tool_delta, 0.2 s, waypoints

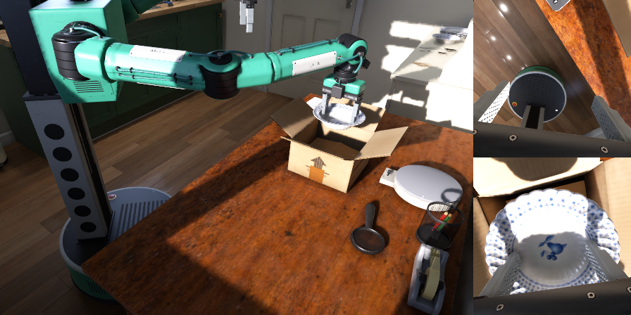R 322 461 915, 4 100 5, 76 0 -65, 86. L 33 243 1159, 0 100 0, 16 0 -99, 110. Camera 1418, 0 56 83, 100 0 0

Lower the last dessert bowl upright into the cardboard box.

R500500508500500500524 L500500500500500500500
